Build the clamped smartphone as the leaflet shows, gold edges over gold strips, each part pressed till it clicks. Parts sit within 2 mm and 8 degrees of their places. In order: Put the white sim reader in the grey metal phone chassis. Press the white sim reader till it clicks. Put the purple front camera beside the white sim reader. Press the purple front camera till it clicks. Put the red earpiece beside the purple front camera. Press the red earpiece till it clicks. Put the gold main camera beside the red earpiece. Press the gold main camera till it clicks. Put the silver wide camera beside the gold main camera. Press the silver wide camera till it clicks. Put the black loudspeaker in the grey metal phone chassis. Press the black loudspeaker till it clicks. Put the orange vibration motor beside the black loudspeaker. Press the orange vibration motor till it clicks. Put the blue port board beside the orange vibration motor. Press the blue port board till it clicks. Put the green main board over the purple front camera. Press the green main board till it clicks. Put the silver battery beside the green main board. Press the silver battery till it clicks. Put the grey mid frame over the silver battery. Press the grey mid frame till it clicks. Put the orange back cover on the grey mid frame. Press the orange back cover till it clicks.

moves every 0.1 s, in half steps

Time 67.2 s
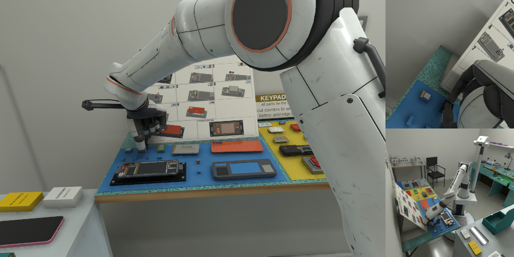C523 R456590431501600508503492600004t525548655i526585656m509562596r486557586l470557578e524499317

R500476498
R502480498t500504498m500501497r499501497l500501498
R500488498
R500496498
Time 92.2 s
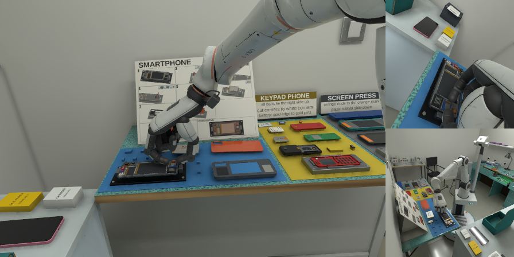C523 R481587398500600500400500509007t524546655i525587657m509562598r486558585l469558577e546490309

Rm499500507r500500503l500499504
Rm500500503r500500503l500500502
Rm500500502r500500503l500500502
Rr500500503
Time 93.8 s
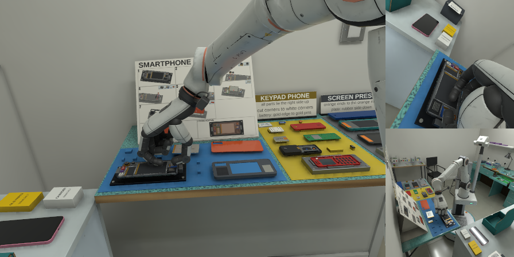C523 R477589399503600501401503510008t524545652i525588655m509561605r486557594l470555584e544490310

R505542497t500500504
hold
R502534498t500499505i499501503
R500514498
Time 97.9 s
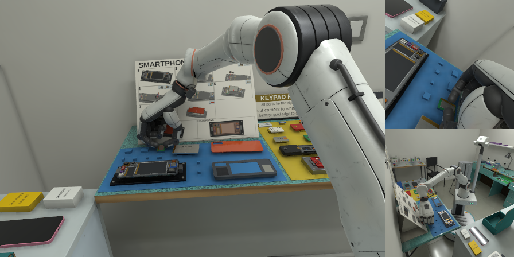C523 R469591432500600500400500508002t524549655i525584656m509561606r486557593l470556584e536509338

hold
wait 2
Rt500506500i500496500
hold
Rt500501500i501495500
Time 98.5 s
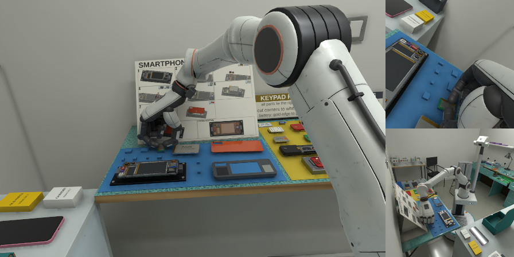C523 R469591432500600500400500508000t524552655i526582657m509561606r486557593l470556584e535510338

Rt500501499i500499499
Rt501503498i501497498m500500497r500500497l500500498
Rt500505497m500499495r500500496l501500496
Rr500500496
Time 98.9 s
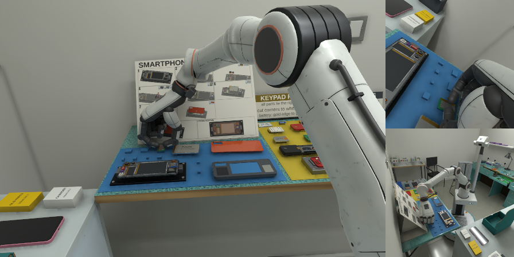C523 R469591432500600500400500508000t524551655i526582656m509561604r486557592l470556583e535510338

Rt500504498i500497499m500500495r500500496l501501496
R501498496m500500495r500500496l501501496
R501496496m500500495r500501496
R500492498m500500496r500501496l500501497
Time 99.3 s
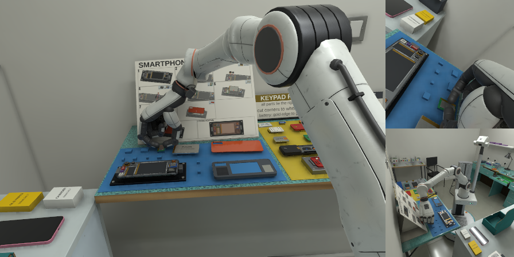C523 R469591432500600500400500508000t524551655i526582656m509561597r486557586l470557578e536509338

R500486498
R500478498m500501497r499501497l500501498
R501474496
R502478498m500502498r499502498l500501499
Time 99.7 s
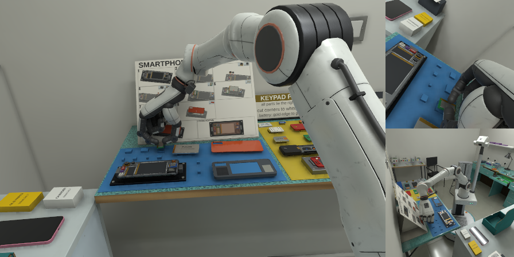C523 R469587432500600500400500508000t524552655i526582657m509562592r486558582l469558575e536509338

hold
R500496498
hold
hold
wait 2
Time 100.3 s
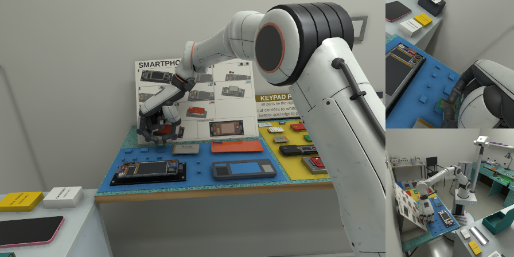C523 R469586432500600500400500508000t524552655i526582657m509563591r485560581l469559574e536509338

hold
R502496498
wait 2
R501498496
R501496496
R499488494
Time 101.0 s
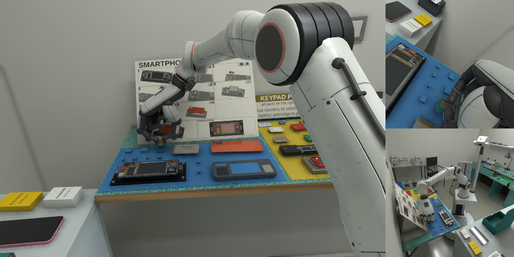C523 R469586432500600500400500508000t524552655i526582657m509563591r485560581l469559574e536509338

R497480487
R487478465
R475480442500502500500
R465482421500504500500
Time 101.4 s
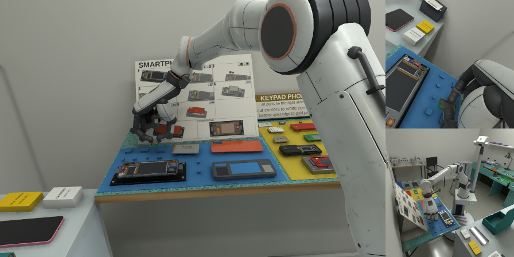C523 R465582423500600500400500509000t524552655i526582657m509563591r485560581l469559574e536504332

R460486408500504500500
R459496402
R462504408500502500500
R468508420500504502500
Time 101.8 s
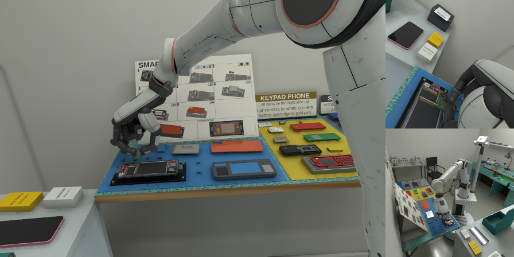C523 R456582403500600501401500512000t524552655i526582657m509563591r485560581l469559574e537495317

R475510435
R483518456
R489522475
R496518489
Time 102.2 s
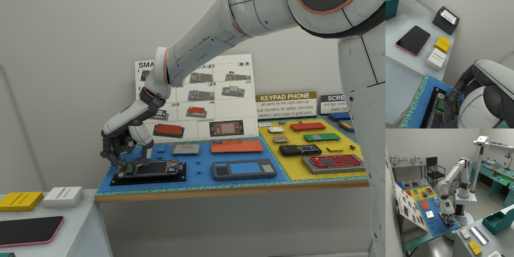C523 R452586395500600500401500513000t524552655i526582657m509563591r485560581l469559574e537492311

R501510496
hold
hold
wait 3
R502498500
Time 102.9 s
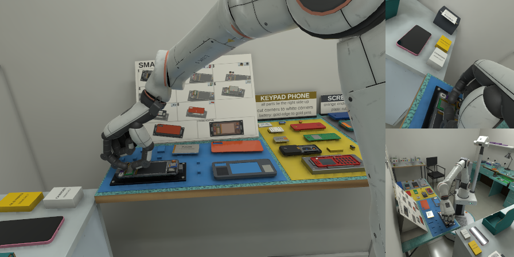C523 R452587394499600500401499512000t524552655i526582657m509563591r485560581l469559574e537492311

hold
hold
Rt500502499i500498499
Rt499500500i500499500
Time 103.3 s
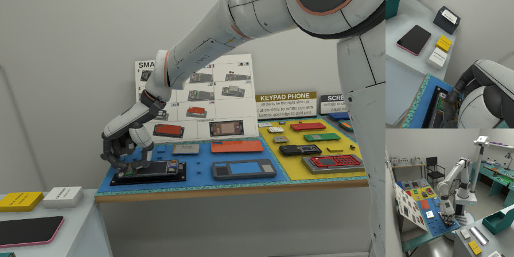C523 R452587394499600500401499512000t524551655i526582657m509563591r485560581l469559574e537492311

Rt500499500i500501500
Rt500498500i500502500
Rt501497500i500503500m500500501r500500501l500500501
Rt500492500i499508500m500499507r500499502l501497504
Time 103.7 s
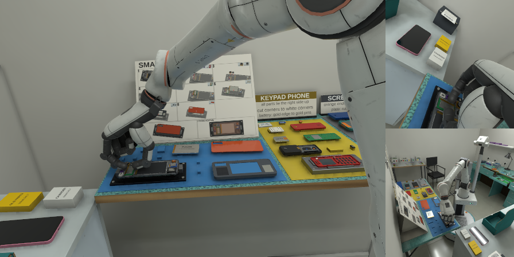C523 R452587395499600500401499513004t524549655i525585657m509563592r485559582l469559575e537492312

Rm500500509r501496505l500499504
Ri499504500m499500509r500498508
Rm499499507l501500502
Rr500501505l501500503
